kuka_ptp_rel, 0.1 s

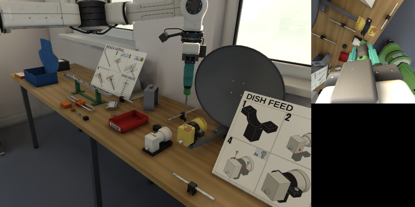R joints 13 89 79 50 -82 -97 -3, 805 -427 304, 0 0 -100, -87 -49 0, 33. Torso joints 391. Base. Camera 169 -772 526, 74 55 -39, 61 -79 2

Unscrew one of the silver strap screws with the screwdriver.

PTP_REL {A1 0.10, A2 -0.18, A3 -0.34, A4 -0.05, A5 0.31, A6 -0.15, A7 12.84}
GRIP(0.0)
